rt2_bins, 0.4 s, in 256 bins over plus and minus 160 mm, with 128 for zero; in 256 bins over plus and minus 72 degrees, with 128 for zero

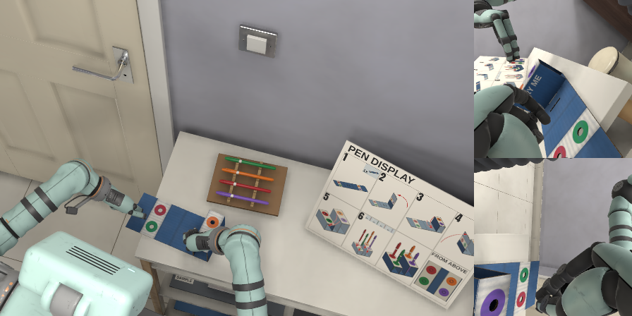R 400 -27 126, 53 31 -79, -54 84 -4, 0, tips 12 36 104, 18 43 105, 3 41 105. L 411 162 56, 16 -21 -96, 1 98 -21, 27, tips 13 -12 91, 13 -67 92, 5 -36 62. Base. Camera -126 -296 1678, 44 15 -89, 38 -92 3

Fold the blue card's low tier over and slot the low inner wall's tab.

0 148 127 129 156 175 106 255 128 125 129 128 130 129 128 129 128 126 133 118 132 128 127 166 128 130 128 128 126 129 128 128 128 128 128 128
